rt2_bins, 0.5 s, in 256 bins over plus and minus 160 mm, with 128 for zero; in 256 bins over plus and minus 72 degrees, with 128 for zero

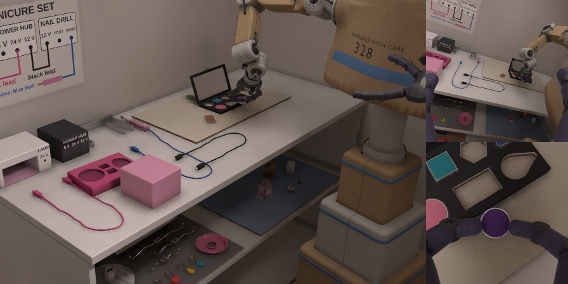R 31 -601 43, -26 -53 -81, -90 44 0, 25, tips 0 -23 130, 0 19 131. L 341 138 422, 6 -100 -7, -92 -8 38, 126, tips 0 75 146, 0 -74 147. Base. Camera 1426 796 845, -60 -67 -45, -75 66 3

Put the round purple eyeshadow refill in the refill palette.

0 183 66 126 129 127 156 234 128 128 128 128 127 128 128 128 128 128 128 128 0 128 128 128 128 128 128 128 128 128
